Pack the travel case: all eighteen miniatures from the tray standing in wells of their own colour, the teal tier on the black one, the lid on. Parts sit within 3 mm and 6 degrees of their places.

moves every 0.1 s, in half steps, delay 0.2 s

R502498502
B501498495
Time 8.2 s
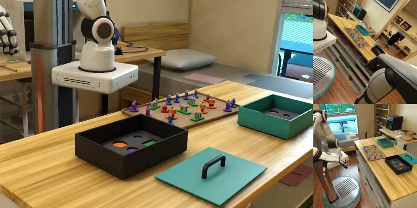C519 R361566589500600500593500463136t521485675i530648677m506649678r482650673l460647646e410476654

B505494482
B510488465
B513483451
B516480441
B517478436
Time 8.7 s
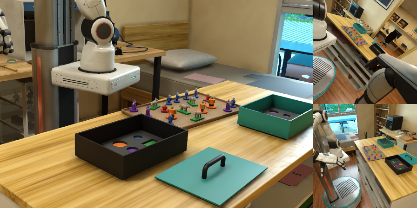C519 R355566590500600500590500456136t521485675i530648677m506649678r482650673l460647646e409476652

B517478435
B515480441
B512484453
B508489467
B504495483
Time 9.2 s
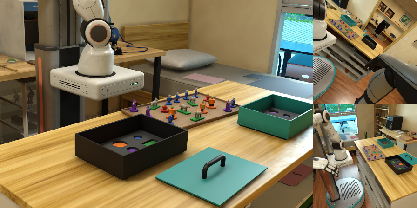C519 R339566594500600500577500436136t521484675i530648677m506649678r482650673l460647646e406476642

hold
hold
hold
hold
R504496499
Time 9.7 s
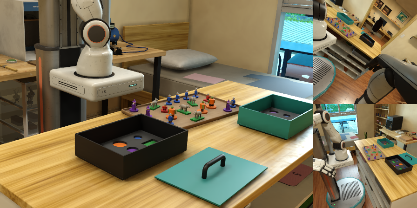C519 R336566596500600500574500433136t521484675i530648677m506649678r482650673l460647646e405476640

R504486499e500486500
R502470500e500470500
R502456500e500460500
R504450501e502458500
R504452501e502458500
R502462500e498460500
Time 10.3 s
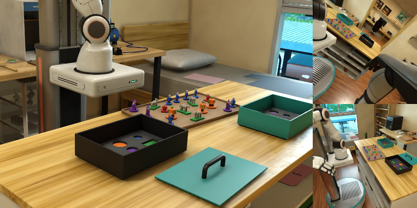C519 R336560596500600500574500433136t521484675i530648677m506649678r482650673l460647646e405470640

R502478500e496470499
hold
hold
hold
hold
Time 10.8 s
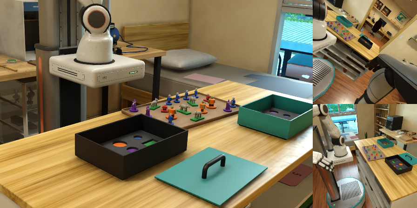C519 R336552596500600500574500433136t521484675i530648677m506649678r482650673l460647646e405462640

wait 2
Ri501500500r500489502l500498501
Ri502500500m502500500r500447494l502472509
Ri503500500m503500500r502412457l508428497
Rr504425428l510413459
Rr502464436l506443434
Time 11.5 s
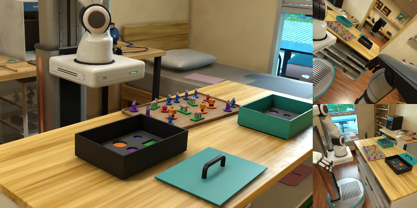C519 R336552596500600500574500433136t521485675i531648677m506649678r482631674l461640649e405462640

Rr501495464l502481447
Ri501500500r501500488l500500475
Rr500501495
R510494498t500505501i500492501m500494500r500500497l501501496
R520488497500498500500t500511501i500486501m500489500l501501498
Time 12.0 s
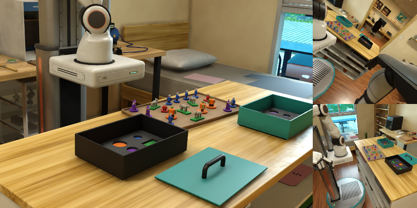C519 R336552596500600500574500433136t521484675i533648677m509649678r485557597l469555589e405462640

R533486493t500512501i500486500m500488500
R547490491500496500500t500513500i500489500m500488500
R559494489500494500500t500512500i500489500m500488500
R567498488500494500500t500513500i500487500m500488500
R575504486500494498500t500513500i500488500m501488500
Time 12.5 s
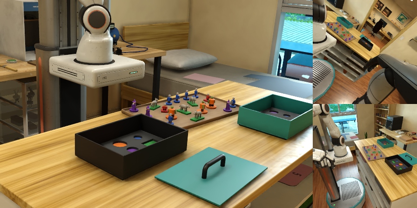C519 R343550595500600500575500434115t522498677i533632678m508636678r486557594l470555585e410460641

R581508485498492498500t500512500i500488500m501488500
R584510483498492498500t500511500i500488500m500488500
R582510483500492498500t500510500i500488500m500488500
R580512483500492498500t500510500i500488500m500488500
R582514483500492498500t500509500i500488500m500488500
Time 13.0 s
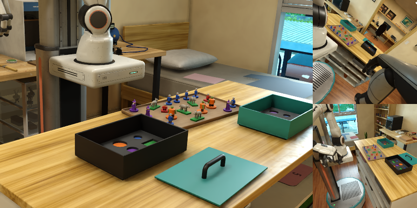C519 R363551590500600500580500440076t522517677i533612678m509616678r486557594l470555585e425455643

R583516485497494496500t500509500i500488500m500488500
R583516485497494496500t500509500i500489500m500488500
R582516483498492498500t500510500i500495500m500488500
R580514483500492498500t500510500i500496500m500495500
R578514484499492496500t500499500
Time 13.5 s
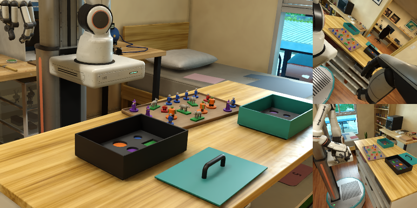C519 R385556586500600500584500445043t522531677i533593678m509597678r486557594l470555585e437454648

R580516483497492496500t500507498i500494498m500496498r500501498l500500498
R580516483498494498500t500502500i500499500m500498500r500501500l501500500
R580514483498494498500t500504500
R582514483497492496500t500502501r500500501
R582516483497492496500t500505499i500498499m500497499l500500499
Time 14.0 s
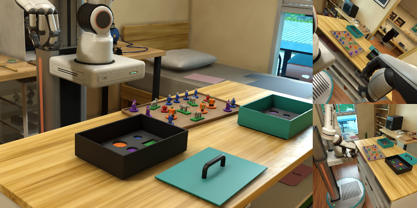C519 R407560581500600500588500452025t522541676i533587677m509589677r486557593l470556584e446454655

R580516483499494496500t501514496i499493498m499493497r500500496l500500497
R578514484499494496500t500501500i500501500m500501500r500499500l500499500
R580514483497492496500m500503501r500500501l500500501
R580514483497492496500
R580516483497494496500
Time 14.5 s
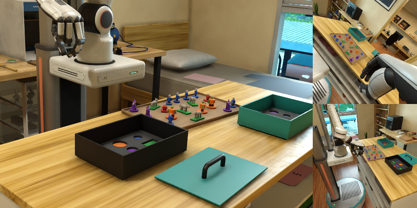C519 R429565576501600500591499458013t522551674i533585677m508585676r486557592l470555583e448455661

R578516484497494496500
R578514482497492496500
R580514482497492496500
R580516482497494496500
R578516484497494496500
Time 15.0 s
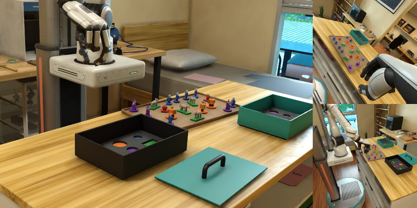C519 R451569572501600500594499465024t522544676i534589678m509589678r486557594l469555585e445455664

R578516484497492496500
R580516482497492496500
R580520482499494496500
R578522482499494494500
R574524482497494494500
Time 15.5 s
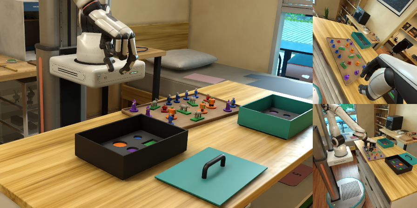C519 R473574567501600500596499472024t522544676i534589678m509589678r486557594l469555585e440454658

R569528485497494496500
R561530487497494496500
R551530488
R537528490499498496500
R521524493
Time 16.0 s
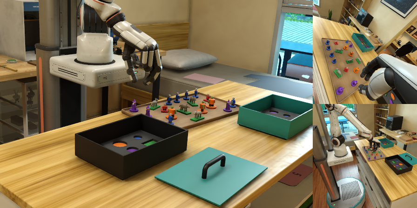C519 R492582563502600500598498479024t522544676i534589678m509589678r486557594l469555585e441454644

R510516496
R504508499
R500500500498500498500
hold
hold
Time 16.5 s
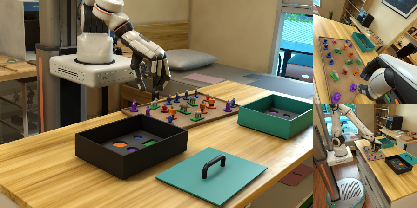C519 R498588561504600500598496480024t522544676i534589678m509589678r486557594l469555585e443455637

hold
hold
R500498498
hold
hold
hold
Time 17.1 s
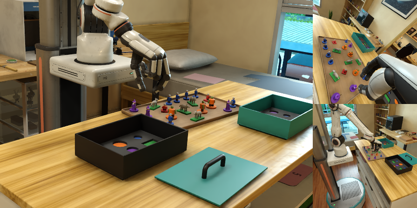C519 R498587561504600499598496480024t522544676i534589678m509589678r486557594l469555585e443455637

R498514502
R498530502500498500500
R498548500
R500558500500498500500
R498556500500498500500
R498546502
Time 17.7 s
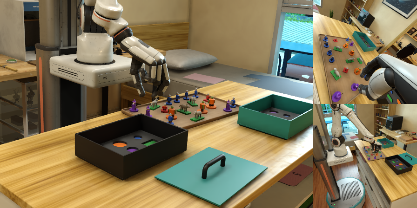C519 R498594561504600499598496481024t522544676i534589678m509589678r486557594l469555585e445456631

R498534502
R500524502
R500512500
hold
hold
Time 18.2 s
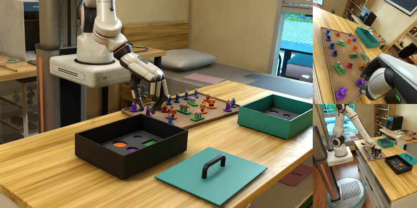C519 R498606561504600499598496482024t522544676i534589678m509589678r486557594l469555585e447459621

R498498502
hold
hold
Rt500504500i500495500m500495500
hold
Rt500504500i500495500m500495500
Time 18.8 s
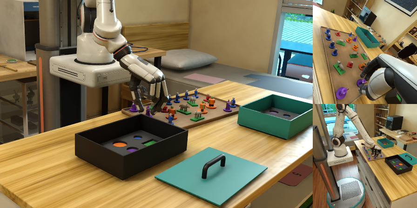C519 R498606561504600499598496482024t522544676i534589678m509589678r486557594l469555585e447459620

Rt500504500i500495500m500495500
Ri500495500m500495500
Rt499503500i500495500m500495500
Rt499503500i500495500m500495500
Rt500499500i500495500m500495500
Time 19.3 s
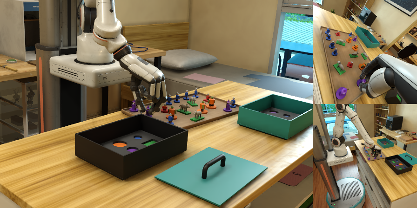C519 R498606561504600499598496482010t522550676i534581678m509581678r486557594l469555585e447459620

Rt500501500i500499500m500499500
Rt501505499i499499499m500499499r500500499l501500499
Rt501510497i499498498m500499498r500500496l501501496
Rm500497498
R500490500t500508498i499495499m500496498r500500496l501501496
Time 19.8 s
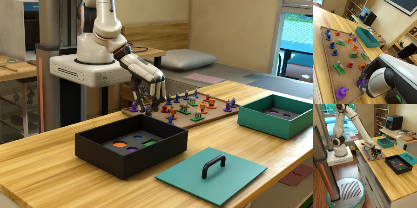C519 R498606561504600499598496482007t521550677i534578678m509578678r486557594l470555585e447459620

R500474500t500504499i499496499m500496499r500500496l501501497
R500456500r500500496l501501497
R500442498t500505499m500497499r500501496l500501497
R498440484500498500500t500506498r500501496l500501497
R496450462500494500500t500507498l500501497
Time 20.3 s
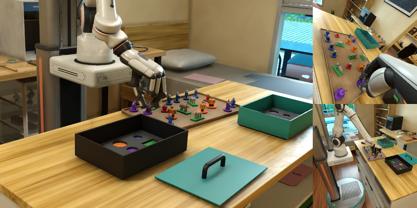C519 R498601561504600499598496482005t521551676i533578678m509578678r486557587l470557579e446458625

R494462434502492500500t501508498r500501497
R493476414502488500500i500496499m499496498r499501497l500501498
R491484402500486500500r499501497l500501498
R491490400500488500500i499496499r499502498
R488490399500488500500m500497499r500502498l500500499
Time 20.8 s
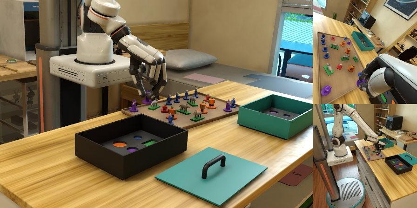C519 R497589548504600499599496488005t521552676i534578678m509578678r486559582l469559574e445458623

R488490399500486500500
R491490400498486500500
R491490400498488500500
R491490402498488500500
R491490400498488498500
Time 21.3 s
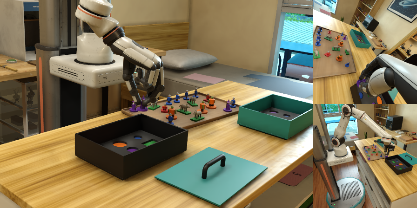C519 R494586520504600501600496502004t522552676i534578678m509577678r486560580l469559573e447469601

R491494404498488498500
R493498418498490500500
R494504436498492500500
R496510458498494500500
R499510480
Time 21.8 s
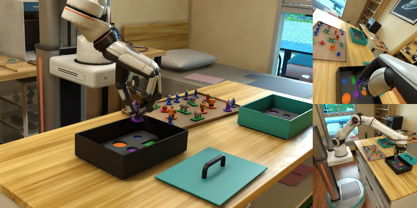C519 R491585494504600502599496513004t522552676i534578678m509577678r486560580l469559573e447488580

hold
R500498502
hold
R500498502498500498500
hold
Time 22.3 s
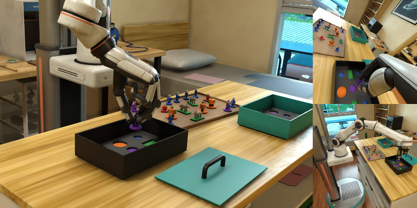C519 R490587488504600502599496516004t522552676i534578679m509577678r486560580l469559573e447495575

hold
R495510505
R493526505
R493544505
R496552503500500502500
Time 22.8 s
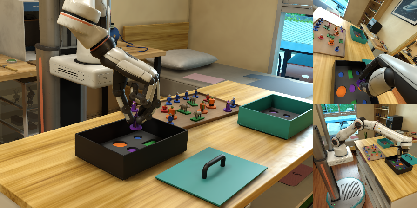C519 R490588488504600501599496516004t522552676i534578679m509577678r486560580l469559573e447495575

R499548504
R501536504t500507498i499494498m500498499r500501499
R500522502
R500516502
R500512502
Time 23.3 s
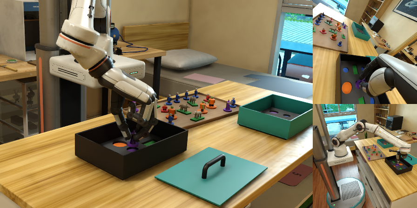C519 R489601488504600501599496516004t521552676i534578678m509577678r486561580l469559573e447499572

R501510504
R500504502
R498500502
hold
Rt501506498i499496498m500499499r499500500
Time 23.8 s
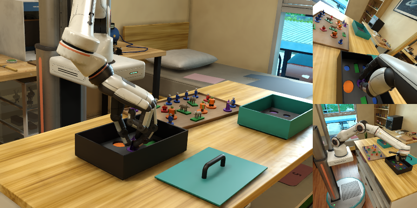C519 R489605488504600501599496516004t521553676i534578678m509577678r486561579l469559573e447501571

Rr500500501
Rt501505499i499496499m500499500l501500501
R501496504r500499502l501499502
R501496506t501504499r500499502
hold
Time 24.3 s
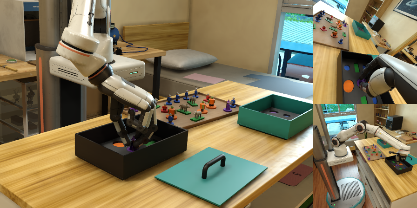C519 R489605488504600501599496516004t521553676i534578678m509577678r486561580l469559573e447501571

hold
hold
Rt500503499i499498499
Rt500501500i500501500m500501500
Rt500499500
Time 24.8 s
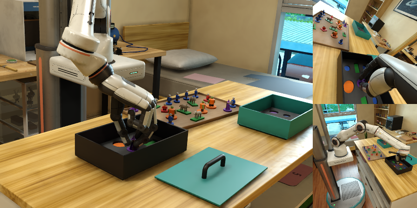C519 R489605488504600501599496516004t521552676i534578679m509577678r486560582l469558575e447500572

Rt500498500i500502500m500502500
Rt500497500i500502500m500503500
Rt500497500i500503500m500503500
Rt500492500i500510500m500510500r500498503l501498503
Rt501488500i500514500m500514500r500496505l501498505
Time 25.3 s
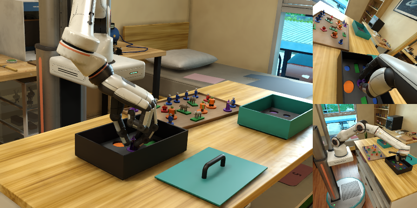C519 R489605488504600501599496516009t521550677i534580679m509579678r486560582l469558575e447500572

Rt501491500r500496505l500499505
Ri499505500r500497505l500500504
Rr500500503l500500504
Rr500500503
R500488502r500501502l501500502
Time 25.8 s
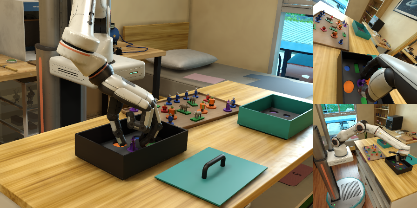C519 R489605488504600501599496516035t521538677i534594679m509594678r486555588l469556580e447500572

R500472502r500500502l501500502
R501458506r500501502
R506450513r500501502l500499501
R517454530
R528466552r500501501
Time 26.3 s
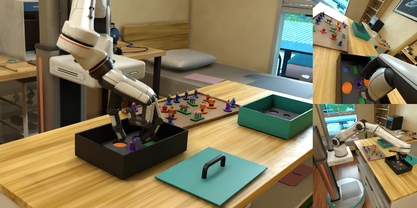C519 R489600488504600501599496516035t521538677i533594679m509594678r486556592l470556584e447498573

R539476571
R547484582
R552490589
R552494589
R551494591
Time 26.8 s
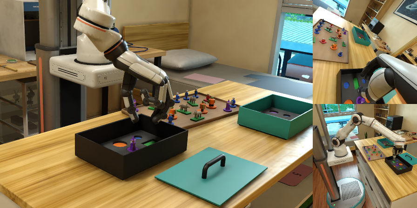C519 R498592503503600501599497516035t521538677i533594679m509594678r486557593l469555584e450483584

R550496589
R553496591
R553496591
R550496589
R550496587
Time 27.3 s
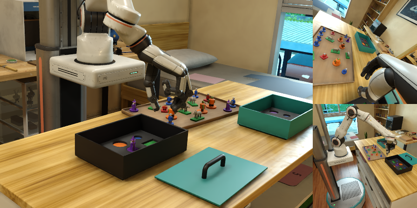C519 R513591527503600500599497516035t521538677i533594679m509594678r486557593l469555584e455471599

R550496587
R550496587
R550496589
R550496589
R552498589
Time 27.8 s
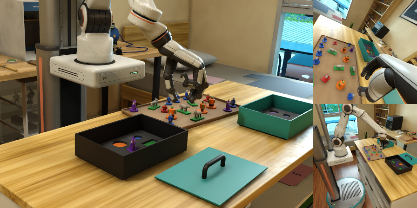C519 R528590551503600500599497516035t521538677i533594679m509594678r486557593l469555584e458464613

R550500585
R545502580
R542506572
R533510558
R520512535
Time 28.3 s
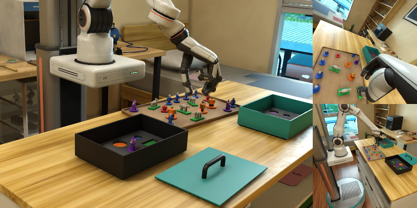C519 R542591574503600500599497516035t521538677i533594679m509594678r486557593l469555584e460460625

R509510519
R503506506
R498500502500500498500
R498498500
hold
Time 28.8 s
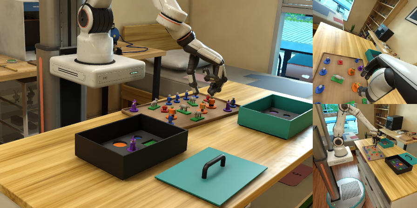C519 R548594584503600501599497516035t521538677i533594679m509594678r486557593l469555584e462460627

R500506498
R499520496
R499536496
R498546498
R498544500
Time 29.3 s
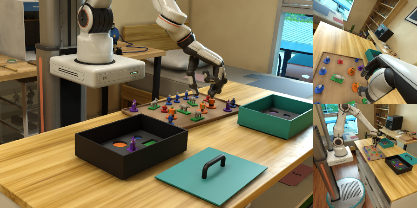C519 R548596583504600500599496516035t521538677i533594679m509594678r486557593l469555584e463460626

R496532501
R498518500
R498506500
hold
hold
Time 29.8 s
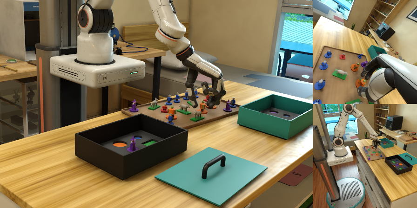C519 R548606583504600501599496516035t521538677i533594679m509594678r486557593l469555584e468464620

hold
hold
hold
R498498498
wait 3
Rt500506500i500493500m500494500
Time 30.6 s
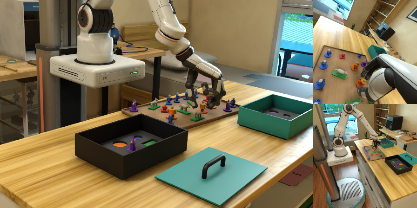C519 R548606583504600500599496516035t521538677i533594679m509594678r486557593l469555584e468464620

Rt500511500i500487500m500488500
Rt500512500i500491500m500488500
Rt500504500i500493499m500494499
Rm500499499
Rt501504498i500495498m500499498r500500498l501500498
Rt501506498r500500496l501501496
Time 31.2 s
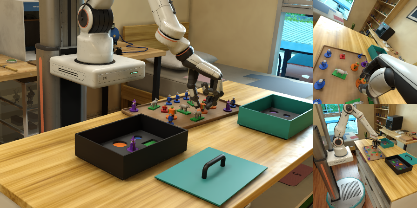C519 R548606583504600500599496516016t521546677i534584679m509583678r486557593l469555584e468464620

Rt501505499i499496499m500498500
R498490500t501505499r500500496l501501496
R498472500m500498500r499500496l500501497
R493456495r499500496l500501497
R486450486500498500500r500501497l500501497
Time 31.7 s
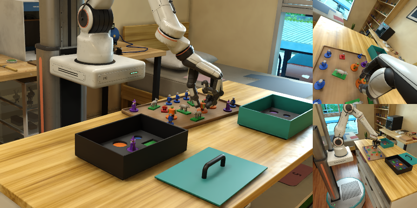C519 R548605583504600501599496516015t521547677i534583678m509582678r486557588l470556580e468463620

R472452466500494500500r500501497
R455464442502492500500t502506498i499495498m500498499l500501498
R442474426502492500500t502507498r499501497l500501498
R435482417500492502500l500501497
R434486413500490502500i499495499m500498499r500501497
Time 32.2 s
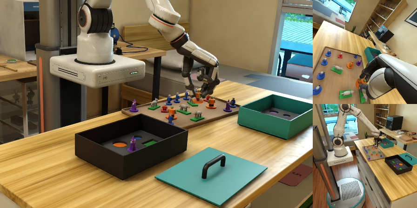C519 R540593573505600501598495520014t521547676i534583678m509582677r486558584l469558576e461461623

R434488415500490502500r500502498
R432490413500490502500
R432490413500490502500
R432492413500490502500r500502499l500500499
R434490415500490502500
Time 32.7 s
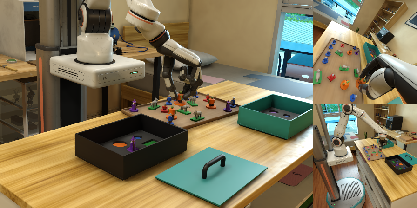C519 R522589550505600501596495529014t521547676i534583679m509582677r486560580l469559573e457464612

R432490413498490502500
R432490413498490500500
R434490415500490500500
R434490415500492502500
R435492417498492502500
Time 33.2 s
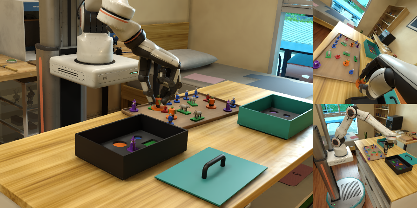C519 R504587526505600502592495538014t521547676i534583679m509582677r486562580l468559572e453472597

R432492413498490502500
R437494419498490502500
R444500428498492500500
R457506444498494500500
R470510462498496502500
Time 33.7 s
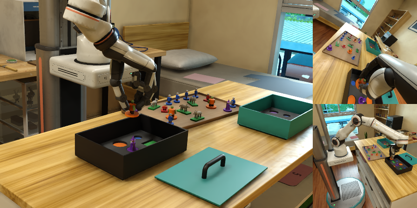C519 R485585503504600502589495546014t521547676i534583679m509582677r486562580l468559572e447487581

R485510480
hold
hold
Rt502505499i499496499r500499501l501500501
Rr500499502l501499502
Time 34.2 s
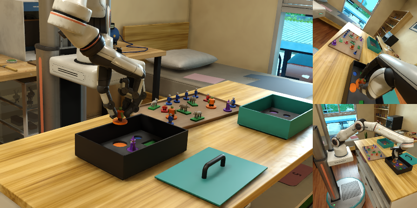C519 R479587496504600502587496548014t521547676i534583679m509582677r486562580l468559572e445497573

hold
Rr500499502l501499502
R501498504
hold
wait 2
R501512504
